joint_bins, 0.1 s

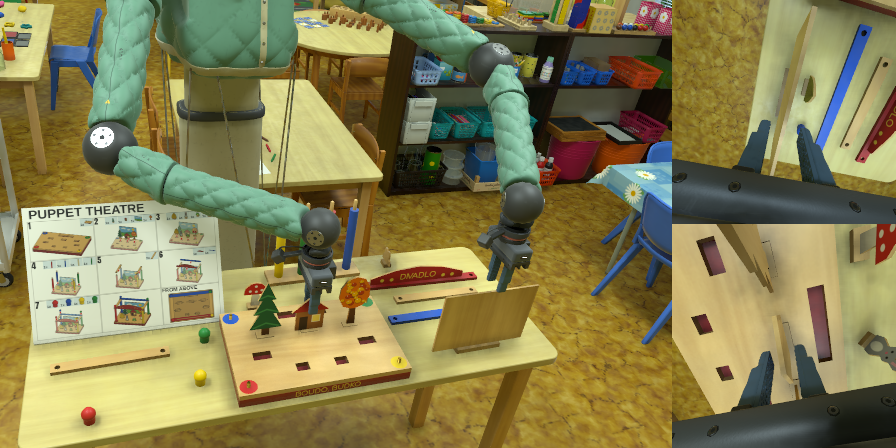R joints 49 18 -72 79 -129 85 149, 788 28 108, 0 0 -100, -100 4 0, 26. L joints 67 44 -84 69 78 -74 113, 915 425 207, 0 -1 -100, -100 3 0, 32. Torso joints 912. Camera 1790 -391 1006, -77 35 -53, 35 93 11

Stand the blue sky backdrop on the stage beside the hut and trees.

130 129 129 133 130 132 130 59 126 126 128 125 126 130 127 74 128
